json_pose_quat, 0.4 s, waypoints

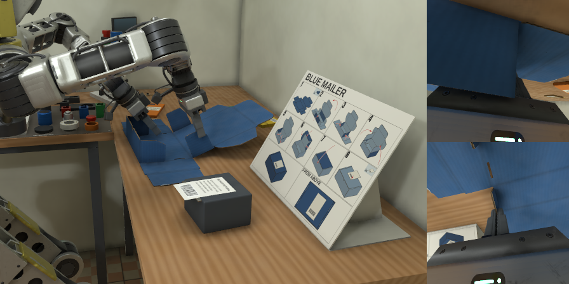R 525 -72 78, 30 -5 -95, 17 99 0, 2. L 478 162 24, 60 -10 -79, 16 99 0, 53. Base. Camera -49 -1215 527, 44 82 -35, 88 -47 2
{"right": {"position": [0.525, -0.072, 0.078], "rotation": [0.155, 0.083, 0.984, -0.015], "gripper": 0.002}, "left": {"position": [0.478, 0.162, 0.024], "rotation": [0.321, 0.076, 0.944, -0.027], "gripper": 0.053}, "base": [0.000, 0.000, 0.000]}

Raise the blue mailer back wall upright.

{"right": {"position": [0.483, -0.064, 0.075], "rotation": [0.387, 0.075, 0.918, -0.033], "gripper": 0.000}, "left": {"position": [0.479, 0.162, 0.021], "rotation": [0.324, 0.075, 0.943, -0.025]}}
